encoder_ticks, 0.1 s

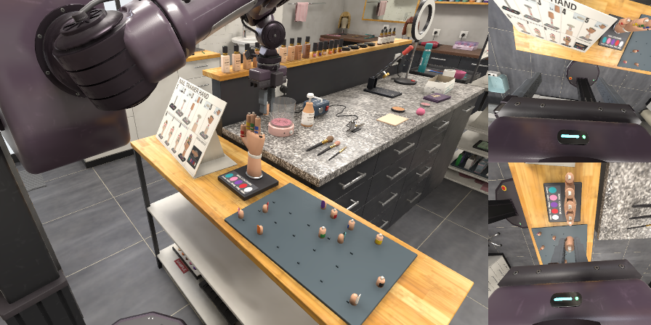R joints 114 10 -120 73 -73 30 64, 569 -70 1133, 0 0 -100, 100 -6 0, 16. L joints 154 40 -136 108 -79 43 143, 443 247 1277, 0 0 -100, 0 -100 0, 110. Torso joints 858. Base. Camera -78 -618 1437, 61 61 -51, 71 -71 1
3345,2167,687,2876,1215,2387,2775,16,3802,2503,502,3282,1144,2536,3675,110,858,0,0,2048

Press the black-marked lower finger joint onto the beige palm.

3341,2125,665,2842,1237,2409,2823,0,3800,2503,503,3284,1146,2534,3679,110,860,0,0,2048
